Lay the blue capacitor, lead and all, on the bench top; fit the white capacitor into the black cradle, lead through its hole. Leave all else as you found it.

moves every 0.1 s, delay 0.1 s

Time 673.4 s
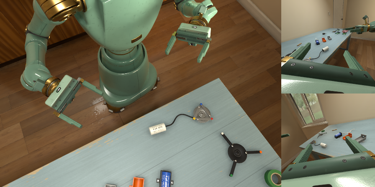C567 R462640297588507452452506413110e391659388 L536639346454508412416528547110e555674454

hold
Re488490499
Re471475496
R499500501e462464492
Re463461489
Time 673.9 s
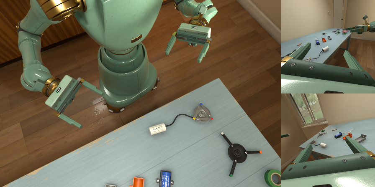C567 R462640297588507452452506412110e385654388 L536639346454507412416528547110e555674454

R499500500e468461486
Re474464485
R499500500500501500500e480468486
Re484473489
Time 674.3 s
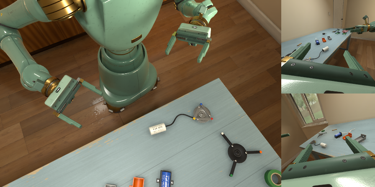C567 R462640297588507453452506412110e371638382 L536639346454507412416528546110e555674454

R500500500e488478489
Re490481490
R500500500500500500500e491482491
Re494485491
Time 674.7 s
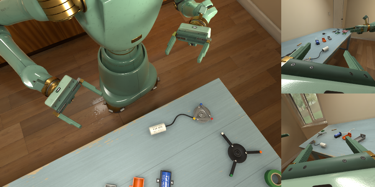C567 R462640297588507452452506413110e366628377 L536639346454508412416527547110e555675454

R500500500500500500460e496488491
R507500495501501500460e497494484 L507501495501500501500
R518501487501502501460 L518502487502500502500
R531501478501502501473 L530504478503500503500
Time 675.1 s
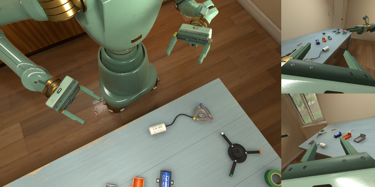C567 R464640295587507452451506413068e364622372 L538639345453508412416526547110e556674454

R539501471502503501500 L538507473504500504500e526493477
R544500468503504502500 L542508470504500504500e525492474
R544501469504505502500 L542507470505499504500e524490473
R538501472504506503500e526497438 L538506473504499503500e521490476
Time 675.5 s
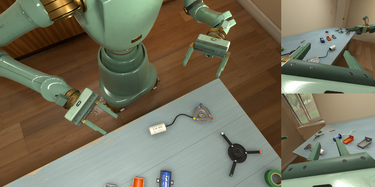C567 R481641283585511448447508416050e368627348 L554642333453510413415519549110e567672445

R530502476505507503500 L531505478503499503500e516491479
R525502479505508503500e526504462 L527504481503500503500e512492481
R525503479506511504500e532522472 L529505478504500503500
R527506478509513505500e542536476 L536506473504499503500
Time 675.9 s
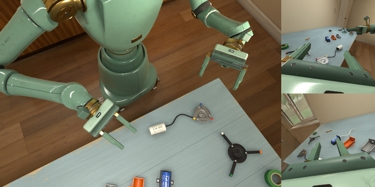C567 R494642272578518439437511423050e379628326 L567645323452513413414512550110e574668435

R528507480510514506500e549538478 L541507470504499504500
R526507483511514507500e553534481 L543508470505499504500
R522506485510515507500e554529484 L537506473504499504500
R519506487510515506500 L529505479503499503500
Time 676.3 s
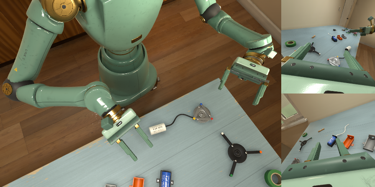C567 R504645263561534428421515440050e399643317 L584648310451516414413504550110e581661422

R516506487510515506500 L520504486503499501500
R515506488510515506500 L511502492502499500500
R514505489510516506500 L504501497
R513506490510516506500
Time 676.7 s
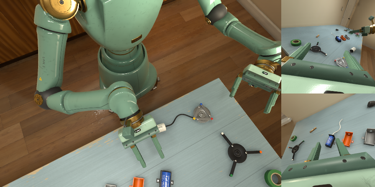C567 R511648258541549423409515461050e421651313 L592650305451517414413500549110e584655414

R512506490510516506500 L500500500500500500500
R512506490509516506500
R512506490509516506500
R512507490510516506500
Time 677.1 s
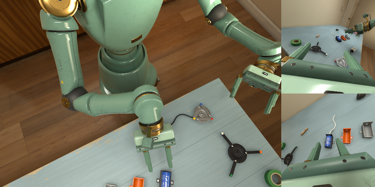C567 R516651253518563425402511485050e443653312 L592650305452517414413500549110e584655414

R511509491510516506500
R511511491509516506500
R509516493507512505500
R506521496505508503500
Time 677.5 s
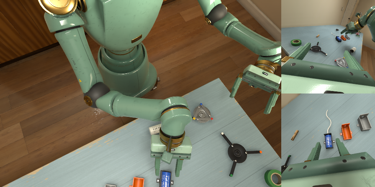C567 R521656249496575433400502508050e463649313 L592650305452517414413500549110e584655414

R502520498
R500513500
R499506500500500500500
R499502500
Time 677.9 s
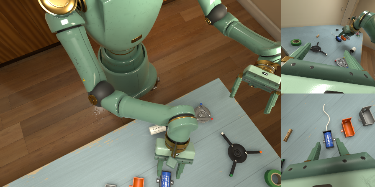C567 R522663248492577436401500513050e467648314 L592650305452517414413500549110e584655414

hold
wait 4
R499499501 L499499501
hold
L500499501
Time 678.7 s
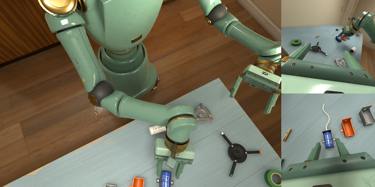C567 R522664248491577436401500513050e467648314 L592650305452517414413500549110e584655414

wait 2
R499504497500500500485
R499509493
R499513491
R500515492
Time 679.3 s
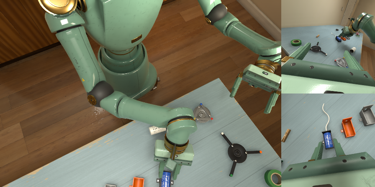C567 R522666247491577436401500514035e466647314 L592650305452517414413500549110e584655414

R500515495
R499512499
R499507501
hold
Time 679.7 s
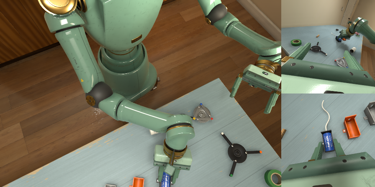C567 R522672244491577436401500514035e465647313 L592650305452517414413500549110e584655414

hold
R500501500500500500465
hold
hold
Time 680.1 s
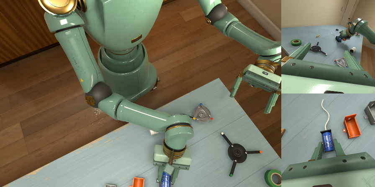C567 R522672244492576436401500514030e465647313 L592650305452517414413500549110e584655414

hold
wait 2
R499499500503500500500
R500498500506500499500
R500496500509500499500
